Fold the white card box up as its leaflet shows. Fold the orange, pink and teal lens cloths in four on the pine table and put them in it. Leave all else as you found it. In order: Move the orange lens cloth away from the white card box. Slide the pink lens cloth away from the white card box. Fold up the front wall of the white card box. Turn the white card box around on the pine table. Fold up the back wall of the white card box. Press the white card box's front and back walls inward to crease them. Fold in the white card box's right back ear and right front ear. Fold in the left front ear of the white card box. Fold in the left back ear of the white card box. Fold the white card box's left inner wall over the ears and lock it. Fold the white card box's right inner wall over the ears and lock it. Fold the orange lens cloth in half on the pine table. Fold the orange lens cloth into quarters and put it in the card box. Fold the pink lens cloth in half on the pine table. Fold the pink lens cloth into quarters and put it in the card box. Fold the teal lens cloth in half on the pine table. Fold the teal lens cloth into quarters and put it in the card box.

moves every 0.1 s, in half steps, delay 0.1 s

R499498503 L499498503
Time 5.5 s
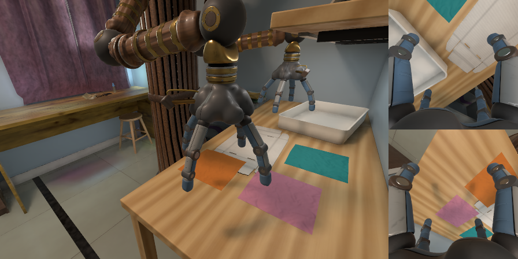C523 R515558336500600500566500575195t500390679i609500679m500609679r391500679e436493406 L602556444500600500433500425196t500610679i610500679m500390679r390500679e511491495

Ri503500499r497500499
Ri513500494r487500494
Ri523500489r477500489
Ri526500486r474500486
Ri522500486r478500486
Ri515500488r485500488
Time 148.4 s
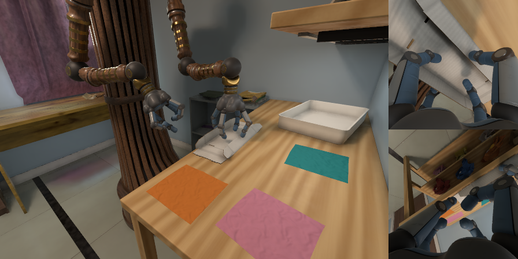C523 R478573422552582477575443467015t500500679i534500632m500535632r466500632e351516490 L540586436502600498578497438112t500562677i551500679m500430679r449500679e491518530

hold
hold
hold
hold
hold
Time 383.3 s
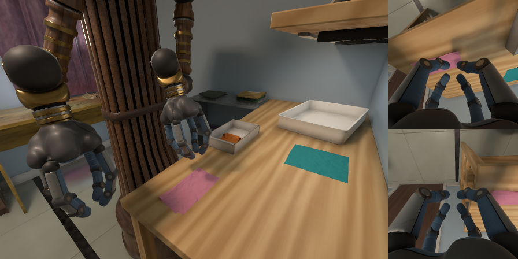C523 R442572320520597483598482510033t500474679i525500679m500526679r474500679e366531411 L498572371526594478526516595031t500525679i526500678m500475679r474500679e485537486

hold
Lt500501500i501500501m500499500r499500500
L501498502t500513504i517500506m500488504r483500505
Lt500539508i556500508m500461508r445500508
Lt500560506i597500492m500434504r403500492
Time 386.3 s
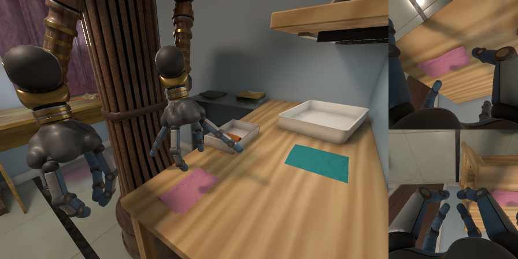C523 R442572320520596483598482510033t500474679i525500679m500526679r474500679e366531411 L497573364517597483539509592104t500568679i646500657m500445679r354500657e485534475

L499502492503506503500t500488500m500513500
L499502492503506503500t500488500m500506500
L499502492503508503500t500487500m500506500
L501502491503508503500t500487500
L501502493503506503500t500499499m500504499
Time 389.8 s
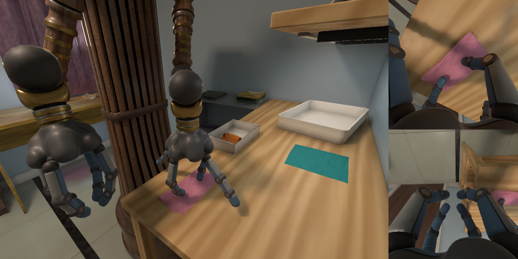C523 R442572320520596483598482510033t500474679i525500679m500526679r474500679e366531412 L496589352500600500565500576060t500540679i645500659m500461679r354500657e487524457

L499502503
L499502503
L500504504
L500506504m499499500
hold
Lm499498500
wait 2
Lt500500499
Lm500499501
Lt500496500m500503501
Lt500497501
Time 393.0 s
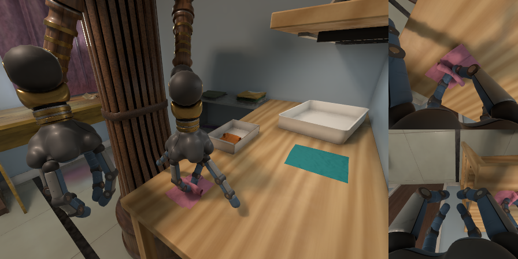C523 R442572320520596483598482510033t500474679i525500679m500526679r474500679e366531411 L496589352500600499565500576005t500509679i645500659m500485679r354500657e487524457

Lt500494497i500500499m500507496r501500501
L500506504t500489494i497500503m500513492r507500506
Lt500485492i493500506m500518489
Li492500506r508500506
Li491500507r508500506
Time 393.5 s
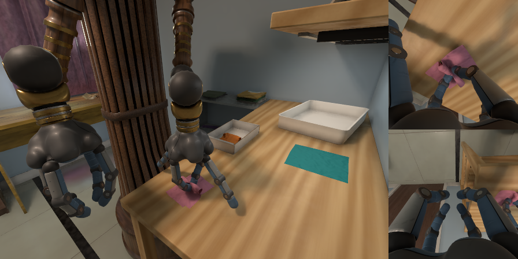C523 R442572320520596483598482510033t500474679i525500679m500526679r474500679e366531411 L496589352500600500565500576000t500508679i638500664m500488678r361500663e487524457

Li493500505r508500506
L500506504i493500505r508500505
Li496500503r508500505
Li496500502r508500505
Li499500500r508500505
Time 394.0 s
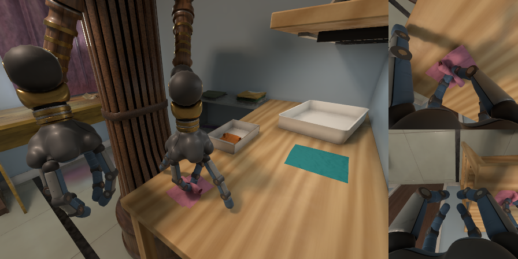C523 R442572320520596483598482510033t500474679i525500679m500526679r474500679e366531411 L496589352500600499565500576000t500508679i629500671m500488678r373500671e487524457

L500508504r509500505
hold
L500506504r505500502
Lr504500501
Lr503500501
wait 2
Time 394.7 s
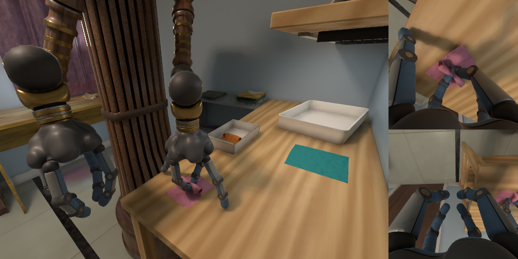C523 R442572320520596483598482510033t500474679i525500679m500526679r474500679e366531411 L496589352500600499565500576000t500508679i623500675m500488678r384500677e487524456

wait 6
L500508504
hold
L500506504
hold
hold
L500496504
L500492504498500501500
L499488503
L499482503499500503500
L499478503499500503500
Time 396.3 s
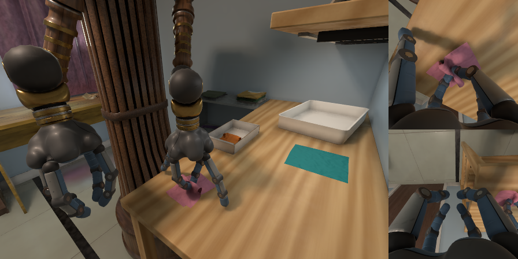C523 R442572320520596483598482510033t500474679i525500679m500526679r474500679e366531412 L496587352499600499565501576000t500508679i623500675m500488678r384500677e487525457

L501476502497500503500
L501476502
L501474502496500502500
L499472503495500504500
L500468504493500505500
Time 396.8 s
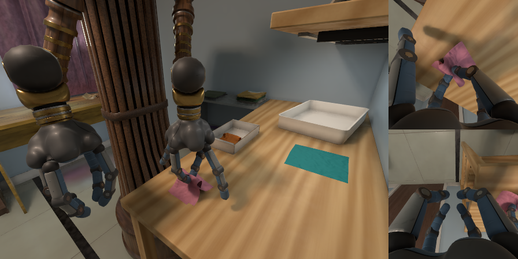C523 R442572320520596483598482510033t500474679i525500679m500526679r474500679e366531412 L496580352496600496565506576000t500508679i623500675m500488678r384500677e488525458

L500466504493500505500
L499466503494500507500
L501470502494500507500
L502474504492500506500
L503484507492500508500
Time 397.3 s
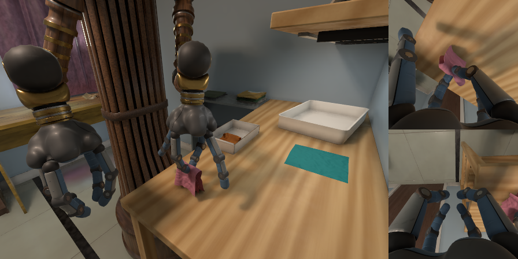C523 R442572320520596483598482510033t500474679i525500679m500526679r474500679e366531412 L496572352491599489565514575000t500508679i623500675m500488678r384500677e488527461

L507490512492500508500
L515494524492500508500
L521498533492500508500
L522498532492500508500
L520500531492500506500
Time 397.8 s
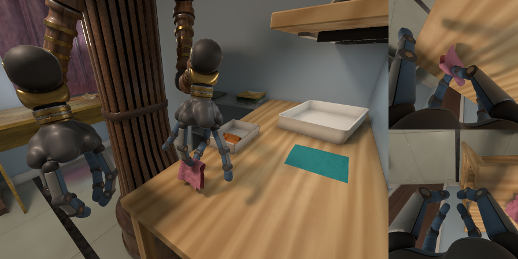C523 R442572320520596483598482510033t500474679i525500679m500526679r474500679e366531412 L500571357484597482563524574000t500508679i623500675m500488678r384500677e491531469

L519506529492500506500
L517512525492500508500
L516518521492500508500
L514522522492500508500
L514522522493500505500
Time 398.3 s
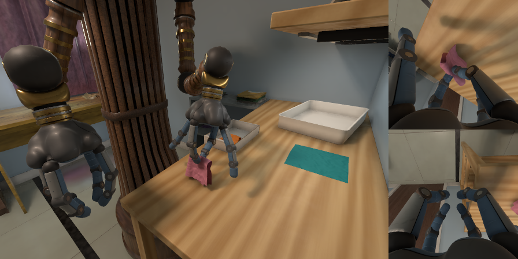C523 R442572320520596483598482510033t500474679i525500679m500526679r474500679e366531412 L504574363478594475561534571000t500508679i623500675m500488678r384500677e493535478

L514522522493500505500
L513520520493500505500
L513518520493500505500
L512516519495500504500
L513516520495500504500
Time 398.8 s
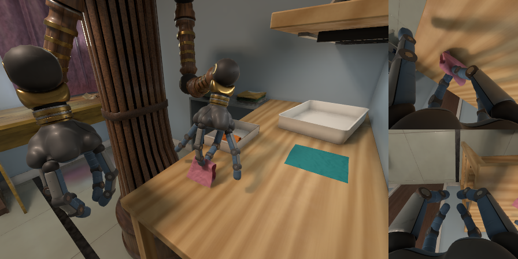C523 R442572320520596483598482510033t500474679i525500679m500526679r474500679e366531411 L508580368474592470560540570000t500508679i623500675m500488678r384500677e494537486

L512516519495500504500
L512514519495500504500
L510514518
L509512516496500502500
L508512514497500503500
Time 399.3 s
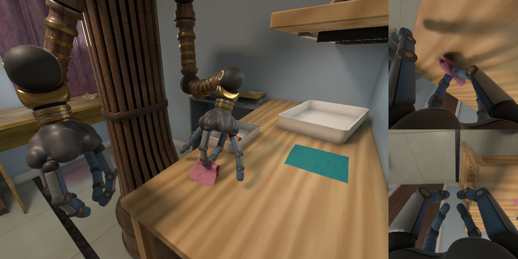C523 R442572320520596483598482510033t500474679i525500679m500526679r474500679e366531411 L511584372471590467559544568000t500508679i623500675m500488678r384500677e495539492

L509512516497500503500
L508510514496500502500
L507508512496500502500
hold
hold
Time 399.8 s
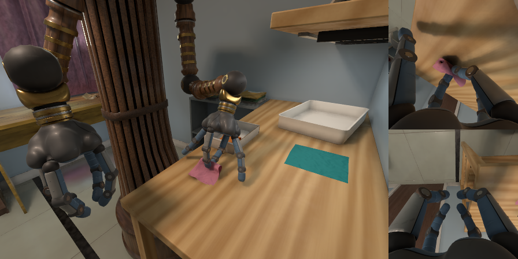C523 R442572320520596483598482510033t500474679i525500679m500526679r474500679e366531411 L513587375469588465558547567000t500508679i623500675m500488678r384500677e496539495

hold
hold
L499488503501498497500
L500476504502498495500
L500472504501498493500
L499470503501498491500
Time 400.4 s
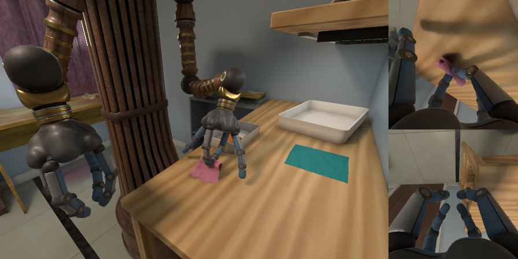C523 R442572320520596483598482510033t500474679i525500679m500526679r474500679e366531411 L513583375472590465558544568000t500508679i623500675m500488678r384500677e495539495

L499470503502500490500
L499468503502500490500
L500468504502498490500
L501468506502498490500
L502466506502498490500
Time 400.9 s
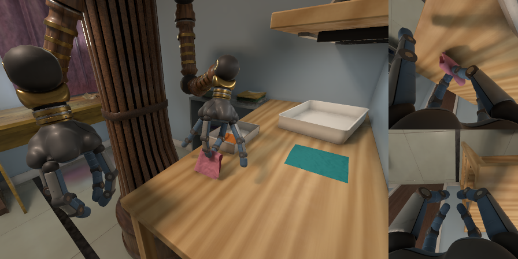C523 R442572320520596483598482510033t500474679i525500679m500526679r474500679e366531411 L513575375481592467561537570000t500508679i623500675m500488678r384500677e495539494

L501466508502498490500
L503466512502498488500
L505464515502498488500
L506464524502498488500
L508464529502498488500
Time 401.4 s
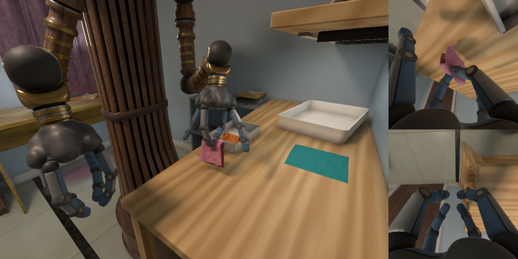C523 R442572320520596483598482510033t500474679i525500679m500526679r474500679e366531411 L515566379492594468563530571000t500508679i623500675m500488678r384500677e494539494

L510466533502498488500
L510468537502498488500
L510474539502498488500
L512480538502498488500
L512486538502500490500
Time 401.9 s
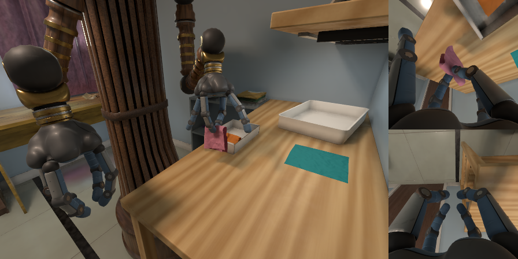C523 R442572320520596483598482510033t500474679i525500679m500526679r474500679e366531411 L518558388503595468565522573000t500508679i623500675m500488678r384500677e494540500

L515492539503500492500
L516494541505498491500
L517494545505498491500
L518494547503498492500
L519496549504498494500
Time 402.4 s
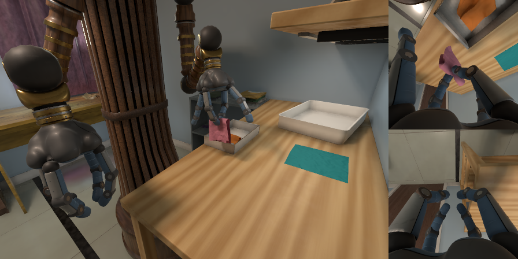C523 R442572320520596483598482510033t500474679i525500679m500526679r474500679e366531411 L523556399511595471565515574000t500508679i623500675m500488678r384500677e494541508

L519496549506500493500
L521498550505500491500
L523498549505498491500
L523498549505498491500
L522498547505498491500e507500532
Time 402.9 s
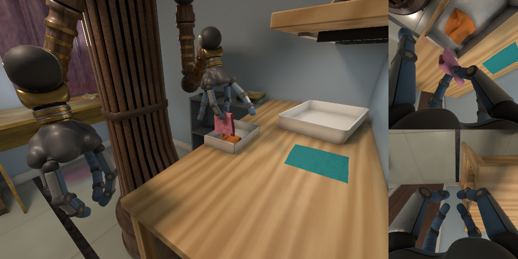C523 R442572320520596483598482510033t500474679i525500679m500526679r474500679e366531411 L530556412518595476566507575000t500508679i623500675m500488678r384500677e494541517

L524498546506498493500
L526498545507498495500
L527500547507498495500
L524500546507500495500
L526502545507498495500
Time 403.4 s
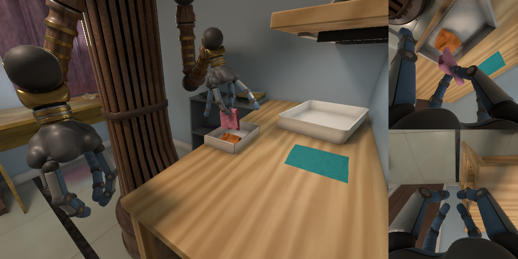C523 R442572320520596483598482510033t500474679i525500679m500526679r474500679e366531411 L537556425524595481565499576000t500508679i623500675m500488678r384500677e495541525

L528502545507498495500
L528500545508498494500
L527500543508498494500
L526502541507498495500
L526502541507500495500
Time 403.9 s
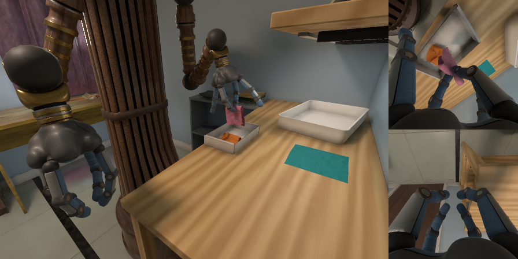C523 R442572320520596483598482510033t500474679i525500679m500526679r474500679e366531411 L545556436528595488563491577000t500508679i623500675m500488678r384500677e495540531

L528502540507498495500
L530506539509498496500
L533508540512498497500
L532512539512498497500
L528518534510498498500
